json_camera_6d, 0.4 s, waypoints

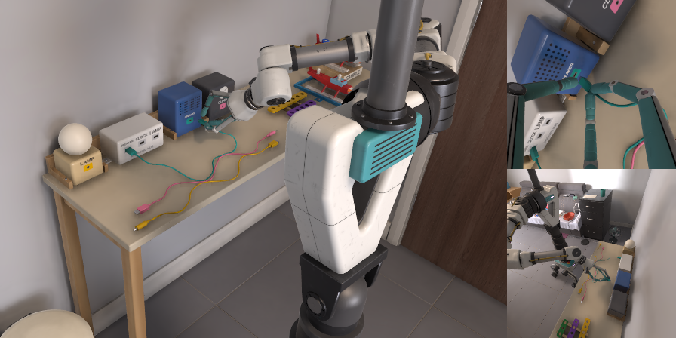R -128 -132 1488, -62 23 75, 46 88 11, 15, tips 0 -29 199, 6 2 198, -6 2 198. Base. Camera 831, 8 -81 -58
{"arm": {"position": [-0.128, -0.132, 1.488], "rotation": [0.640, -0.411, 0.649, 0.458, 0.882, 0.107], "gripper": 0.015, "thumb": [0.000, -0.029, 0.199], "index": [0.006, 0.002, 0.198], "middle": [-0.006, 0.002, 0.198]}, "base": [0.000, 0.000, 0.000]}

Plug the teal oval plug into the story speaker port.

{"arm": {"position": [-0.136, -0.134, 1.489], "rotation": [0.653, -0.403, 0.641, 0.451, 0.887, 0.098], "gripper": 0.000, "thumb": [0.000, -0.029, 0.199], "index": [-0.004, 0.000, 0.195], "middle": [0.003, 0.000, 0.195]}, "base": [0.000, 0.000, 0.000]}
